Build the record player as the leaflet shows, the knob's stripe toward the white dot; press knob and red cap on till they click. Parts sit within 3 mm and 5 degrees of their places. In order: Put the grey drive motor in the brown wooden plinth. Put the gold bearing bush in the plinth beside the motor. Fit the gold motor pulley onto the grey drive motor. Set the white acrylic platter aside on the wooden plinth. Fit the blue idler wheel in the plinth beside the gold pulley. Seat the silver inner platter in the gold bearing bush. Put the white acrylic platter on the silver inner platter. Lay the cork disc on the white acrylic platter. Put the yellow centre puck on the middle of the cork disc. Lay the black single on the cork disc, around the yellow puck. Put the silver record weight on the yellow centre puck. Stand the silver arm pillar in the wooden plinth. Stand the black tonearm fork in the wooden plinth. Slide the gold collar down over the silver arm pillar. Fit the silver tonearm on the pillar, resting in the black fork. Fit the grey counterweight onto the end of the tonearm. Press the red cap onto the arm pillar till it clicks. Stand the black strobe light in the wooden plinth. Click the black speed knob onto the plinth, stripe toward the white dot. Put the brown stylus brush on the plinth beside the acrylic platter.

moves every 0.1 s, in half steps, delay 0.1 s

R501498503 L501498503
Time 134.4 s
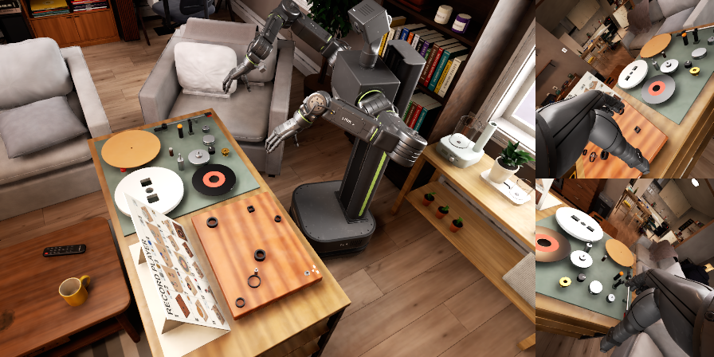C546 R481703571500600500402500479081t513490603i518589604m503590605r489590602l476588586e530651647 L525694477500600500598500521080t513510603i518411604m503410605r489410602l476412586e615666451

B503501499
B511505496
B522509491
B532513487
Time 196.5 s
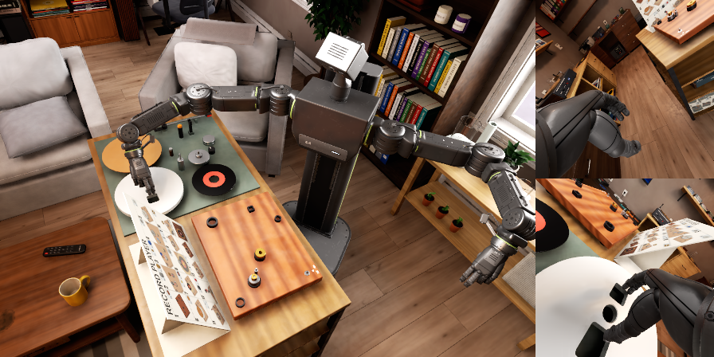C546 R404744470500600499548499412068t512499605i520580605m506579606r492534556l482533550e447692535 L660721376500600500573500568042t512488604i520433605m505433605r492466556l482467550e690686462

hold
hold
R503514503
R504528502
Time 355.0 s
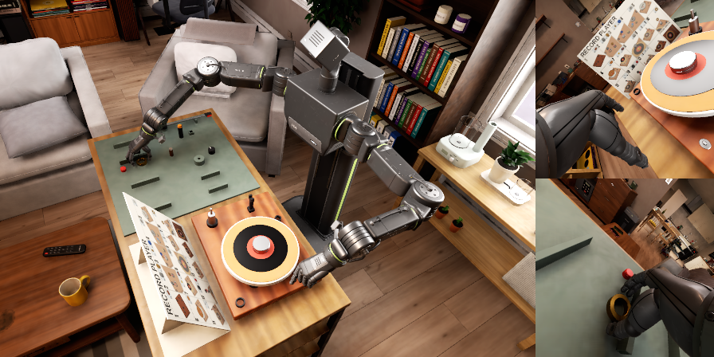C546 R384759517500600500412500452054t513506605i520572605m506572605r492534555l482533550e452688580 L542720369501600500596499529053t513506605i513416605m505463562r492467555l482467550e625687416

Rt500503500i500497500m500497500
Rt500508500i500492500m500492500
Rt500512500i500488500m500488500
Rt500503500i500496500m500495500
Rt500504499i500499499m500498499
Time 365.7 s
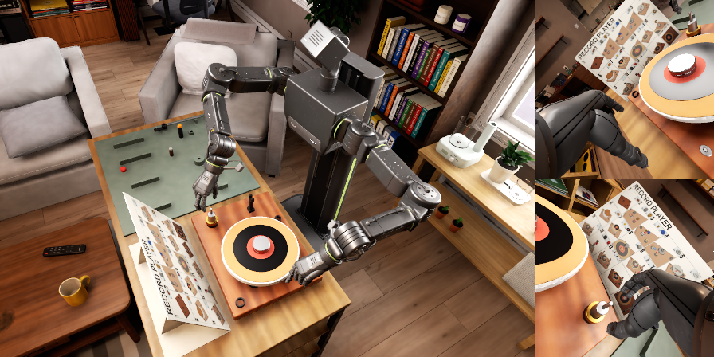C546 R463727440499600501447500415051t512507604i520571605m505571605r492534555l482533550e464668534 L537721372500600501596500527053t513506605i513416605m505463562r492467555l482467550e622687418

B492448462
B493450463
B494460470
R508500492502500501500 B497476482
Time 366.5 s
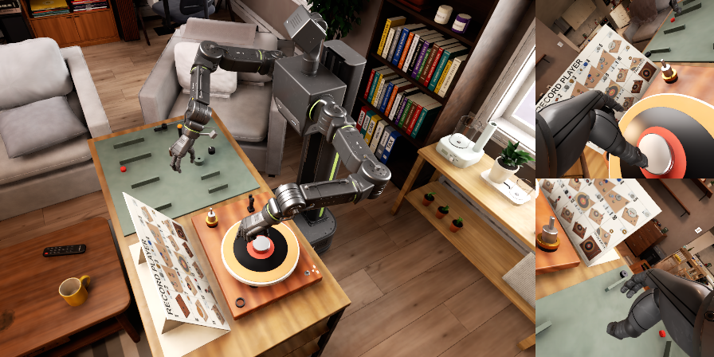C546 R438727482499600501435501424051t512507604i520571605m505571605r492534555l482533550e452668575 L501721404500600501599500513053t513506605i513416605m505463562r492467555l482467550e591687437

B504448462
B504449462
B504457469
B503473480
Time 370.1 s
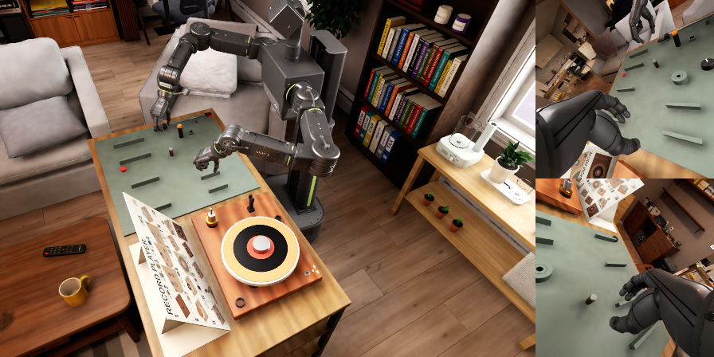C546 R407730541500600500464500407037t512515605i520564606m505564605r491534555l482533550e436676633 L460723476500600499597499474035t513485605i520437605m505437605r492467555l482467550e556687457

R476530574500450500500 L483524647502528500500r500500499
R476530574500450500500 L483524645502528500500t500497500r499500500
R476530574500450500500 L483524645500528500500t500499500
R476530572500450500500 L483524645500526500500t500499500r500500501
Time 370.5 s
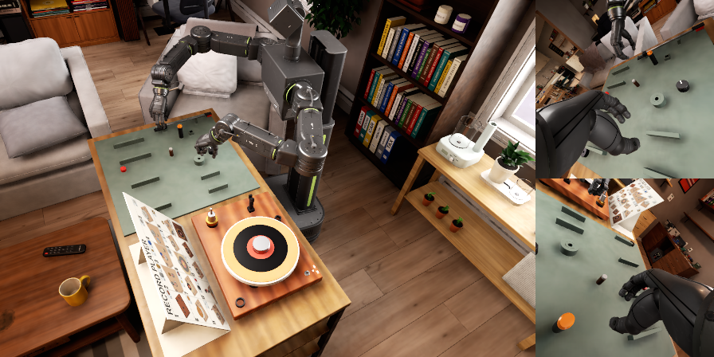C546 R403735553500600500491500400036t513515605i520563605m505564605r492534556l482533551e436684642 L457727500501600500592499460033t513484605i520438605m505438605r491467555l482467550e546687456

R476530572500450500500 L483524645500526500500
R478530573500450498500 L483524645502526500500e390506524
R478530571500450500500 L483524645502528500500e385506531
R483528559500456500500 L483524645502528502500e382506541
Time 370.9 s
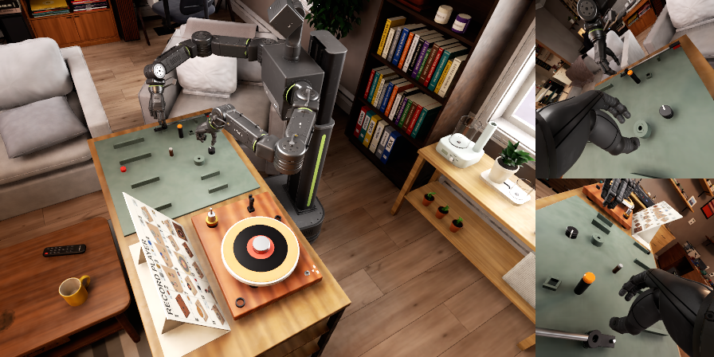C546 R399740565500600500519500402036t513515604i520563605m505564605r492534556l482533551e436691646 L454731523501600499585499447032t513483605i520438605m505438605r492467556l482467550e530688459

R486528545500464500500 L483524645502528502500e380508551
R492538531500476500500 L485524645502526502500
R494540522 L485524643502526500500
R499532512 L483524643502526500500
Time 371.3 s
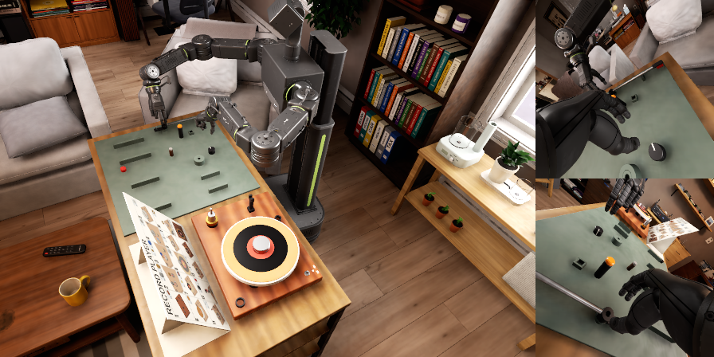C546 R396746572500600500537500407036t513515604i520563605m505564605r492534556l482533551e436695646 L451735546500600499576499435032t513483605i520438605m505438605r492467556l482467550e511689466

L483524643500526500500
L483524645500528502500e398516600
L483524643500528502500e408516605
L483524643502526502500e417514610
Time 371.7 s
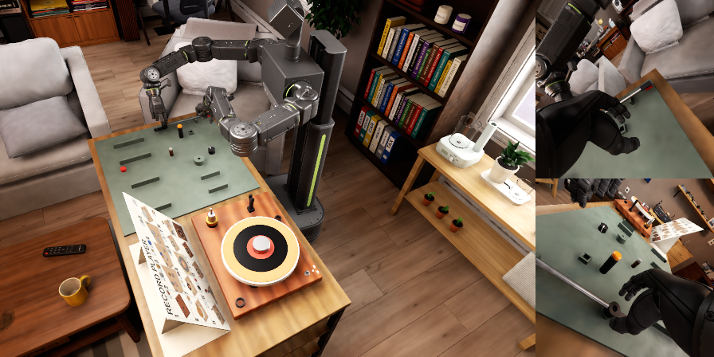C546 R396749573500600500538500408036t513515604i520563605m505564605r492534556l482533551e436697646 L448739569501600499565499424032t513483605i520438605m505438605r492467556l482467550e493692480

L483524639502526502500
L484524629502524502500
L487528609502522502500
L492538576
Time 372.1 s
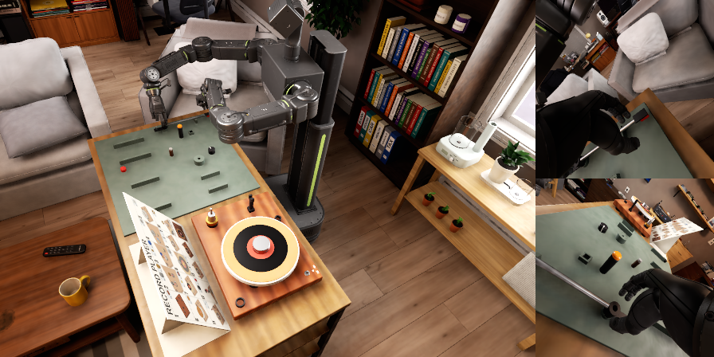C546 R396749573500600500538500408036t513515604i520563605m505564605r492534556l482533551e436697646 L445743592501600499553499415032t513483605i520438605m505438605r492467556l482467550e480694499

L495542544502508502500
L499532518
hold
hold
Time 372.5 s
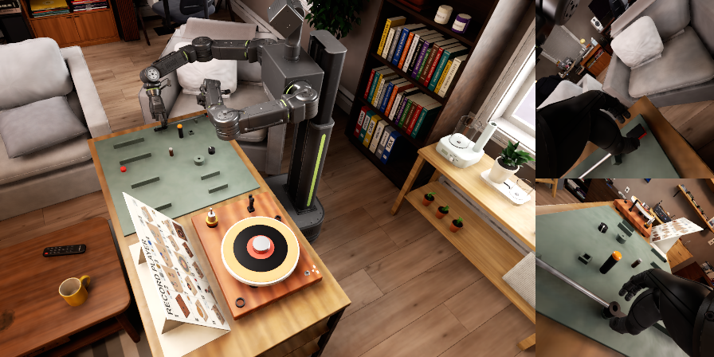C546 R396749573500600500538500408036t513515604i520563605m505564605r492534556l482533551e436697646 L444749600500600500549499413032t513483605i520438605m505438605r492467556l482467550e476698508

hold
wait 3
R504498496 L502500496
R504498494 L502500494
hold
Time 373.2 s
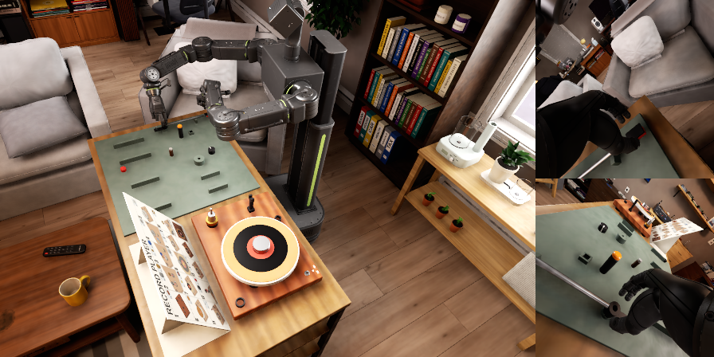C546 R396749573500600500538500408036t513515604i520563605m505564605r492534556l482533551e436697646 L444750600500600500549500413032t513483605i520438605m505438605r492467556l482467550e476699508

hold
hold
hold
R504514500500502500500 L504512500
R504528500 L506526500
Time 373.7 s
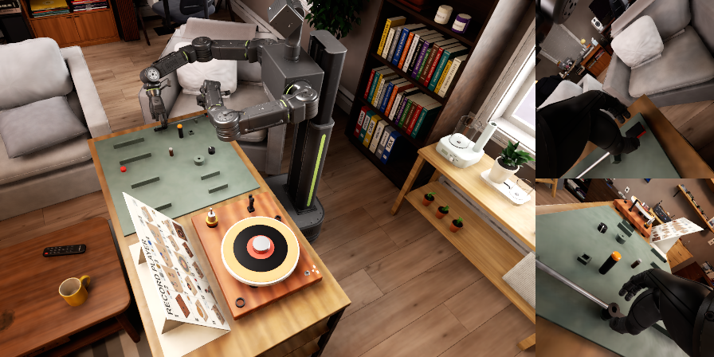C546 R396749572500600500538500408036t513515604i520563605m505564605r492534556l482533551e436697645 L444750599500600500549500413032t513483605i520438605m505438605r492467556l482467550e477699507

R504538500e501514492 L506536500
R502536500 L504534498
R502526500 L502524498
hold
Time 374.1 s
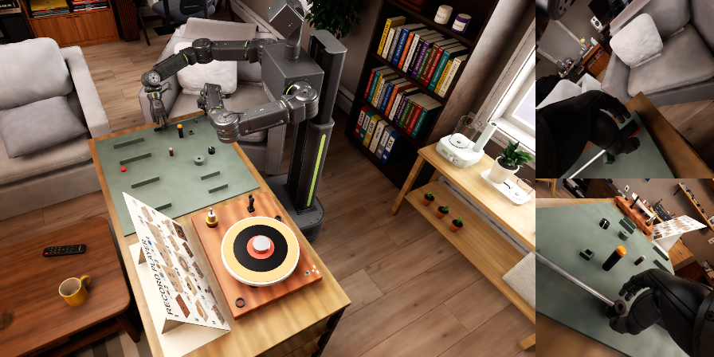C546 R396754573500600500537500407036t513515604i520563605m505564605r492534556l482533551e437699645 L444755599500600500549500413032t513483605i520438605m505438605r492467556l482467550e477702508

hold
Rt500503500i500498500m500497500 Lt500497500i500503500m500503500
Rt500509500i500492500m500492500 Lt500495500i500505500m500505500
Rt500512500i500488500m500488500 Lt500495500i500505500m500505500
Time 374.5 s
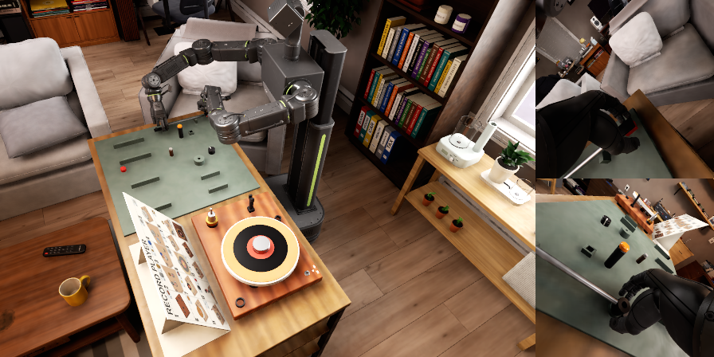C546 R396756573500600500537500407035t513515605i520563605m505563605r492534556l482533551e437700645 L444756599500600500549500413031t513483605i520439605m505439605r492467556l482467550e477703508

Rt500502500i499499500m500499500l500500499 Lt500495500i500505500m500505500
Rt501507498i499497499m500497499r500500498 Lt500495500i500505500m500505500
Rt501511497i499496499m500496498l501500498 Lt500496500i500505500m500505500
Rt501512497i499494499m500494498r500500497l501500498 Lt499495500i500506500m500505500
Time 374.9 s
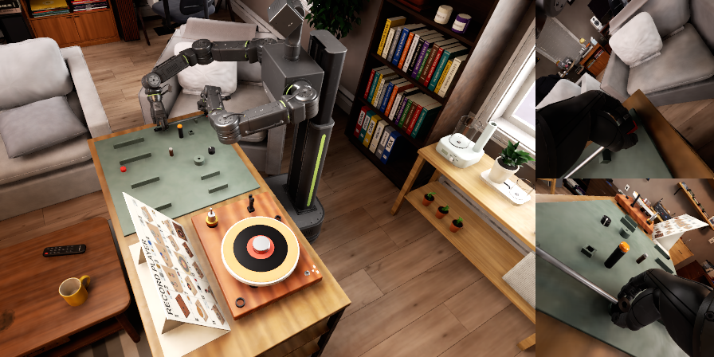C546 R396756573500600500537500407022t513522605i520556605m505556605r492534556l482533550e437700645 L444756599500600500549500413020t513477605i520445605m505445605r492467556l482467550e477703508

Rl501500498 Lt499495500i500506500m500505500
Ri499494498m500494498r500500498l501500498 Lt500499500i500506500m500505500
Rr500500498l500500498 Lt501495498i500502499m500502499r500500499
Rr500500498l500500498 Lt501490497i499503498m500503498r500500498l500500499
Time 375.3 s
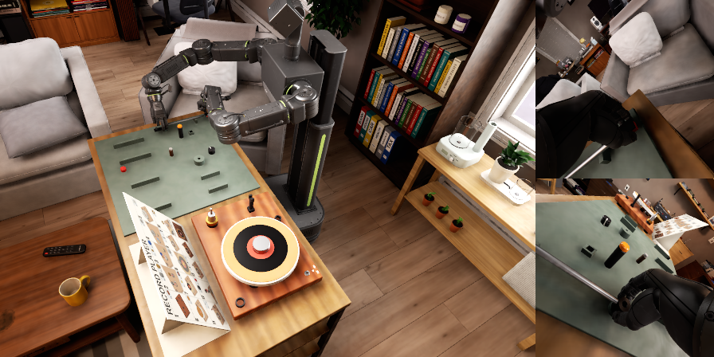C546 R396756573500600500537500407018t513524604i520555605m505555605r492534552l483533547e437700645 L444756599500600500549500413011t513474605i520450606m505450606r492467556l482467550e477703508

Lt501485495i499504497m499504497r500500497l500500498
Rt500511497m499495499r500500498l500500498 Lt501487496i499505498l501500498
Li499507498m499506497r500500498l501499498
Lr500500498l501499498
Rm500495498r500501498l500501499 Lr500500498l500500498
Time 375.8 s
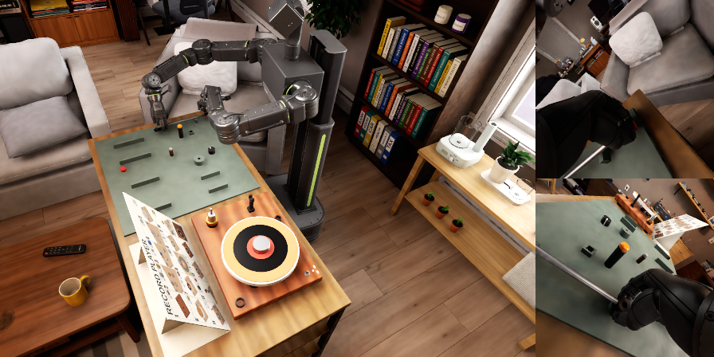C546 R396756573500600500537500407018t513524604i520555605m505554605r492534549l482533544e437700645 L444756599500600500549500413009t513472604i520450605m505450605r492467552l482466547e477703508

hold
Lm500506498r500500498l500500498
hold
R504492498 L504494500
R504482498 L504482500r500499498l500499498
R504464500 L504464500
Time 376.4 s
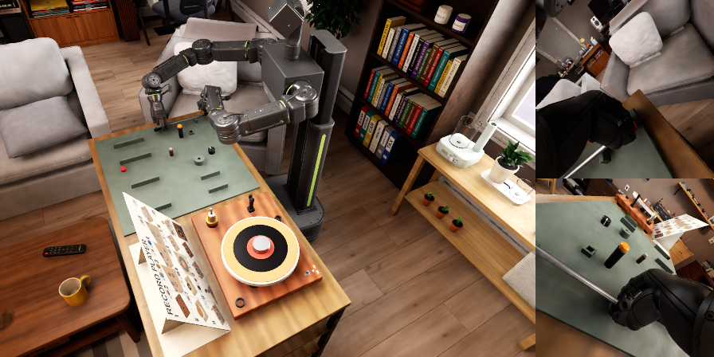C546 R396756573500600500537500407018t513524604i520555605m505554605r492534548l482534544e437700645 L444756599500600500549500413009t513472604i520450605m505450605r492467549l482466544e477703508

R502444498 L502444498
R502422498 L502422498
R502404498 L502404498r499499499e494442498
R502390498e498446502 L502390500e494432500
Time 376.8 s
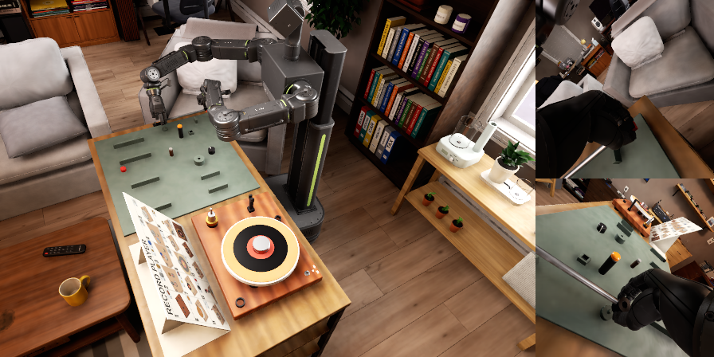C546 R396747573500600500537500407018t513524604i520555605m505554605r492534548l482534544e436697646 L444747599500600500549500413009t513472604i520450605m505450605r492466548l482465543e477699507

R504382498e496440498 L504384500e496450500
R504380498e498430494 L504382500e500436502
R504380498e501424490 L504382500e502434502
R502406498e503432488 L504406498
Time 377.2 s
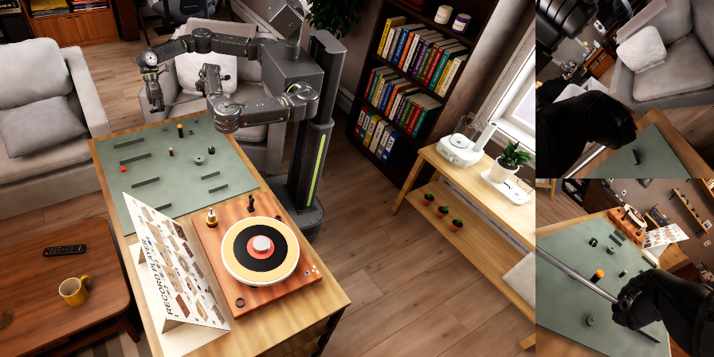C546 R396728572500600500537500407018t513524604i520555605m505554605r492534548l482534544e436688647 L444729599500600500549500413009t513472604i520450605m505450605r491465547l482465543e476689507

R502446500 L504446500
R502482500 L504482498
L502500500
R502502498
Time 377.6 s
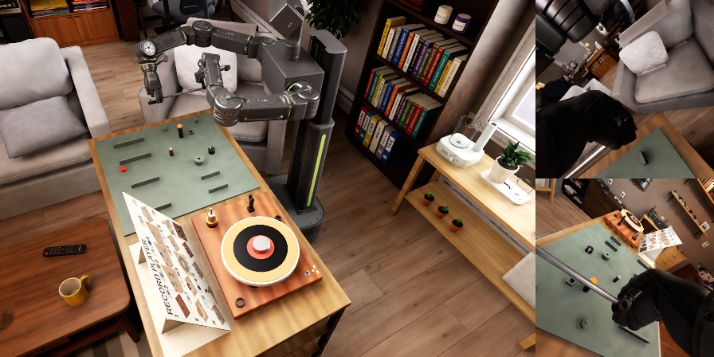C546 R396719573500600500537500407018t513524604i520555605m505554605r492534548l482534544e437679646 L444720599500600500549500413009t513472604i520450605m505450605r491465547l482465543e476681507

hold
L504500498
hold
B500501501
B499508510
